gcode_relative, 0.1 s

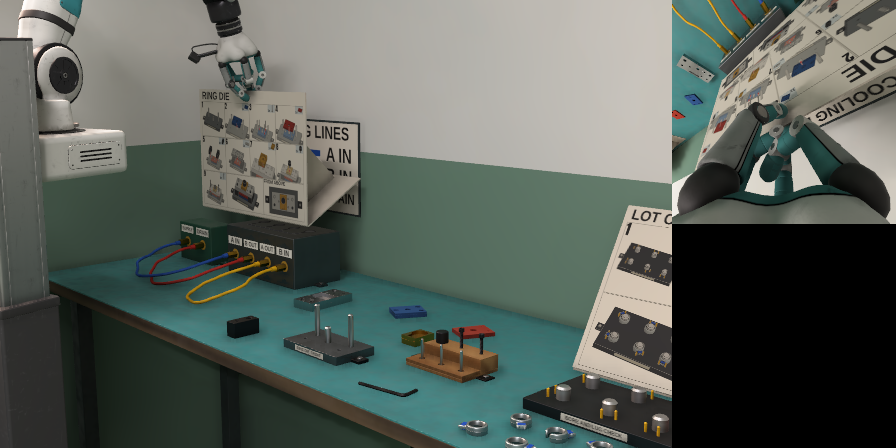R 654 23 439, 28 -6 -96, 93 -21 29, 3, tips 0 -6 146, -22 7 85, 6 9 144, -7 9 144, 14 6 110. Base. Camera -1029 -1498 531, 79 59 -18, 60 -80 -1

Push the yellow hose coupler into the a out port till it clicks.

G91 G1 X0.5 Y1.2 Z-0.3 A0.0 B0.0 C0.0 S0.0
M100 (base) -3.2 -4.7 0.0
